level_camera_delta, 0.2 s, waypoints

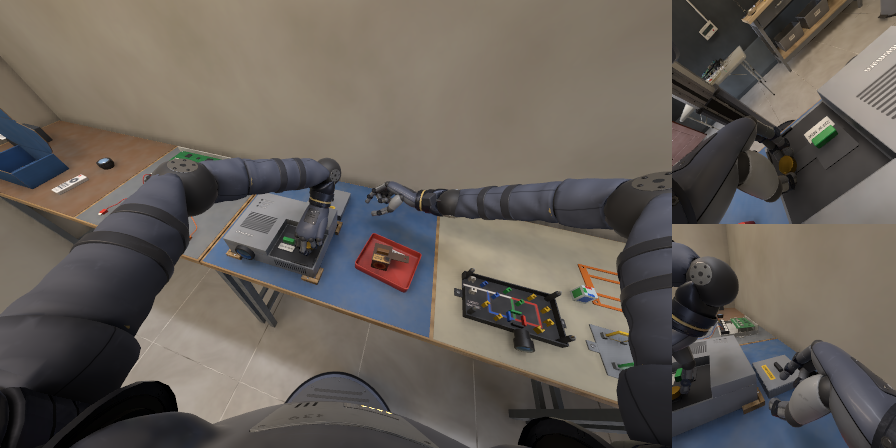R 112 496 485, -71 70 -1, -37 -36 86, 16, tips 15 25 125, 15 69 126, 7 43 74, -10 40 66, -21 39 60. L -81 551 379, -1 100 0, 41 0 91, 20, tips 13 -28 124, 24 -63 125, 6 -64 126, -10 -42 56, -22 -42 51. Base. Head 4 50. Camera 632, 0 77 64, 100 0 0

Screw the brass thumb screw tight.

R499500500500500500501t500500500i500500500m500500500r500500500l500500500 L500501500500445499506t501503500i500495500m500497500r500501501l500500500 B500500500
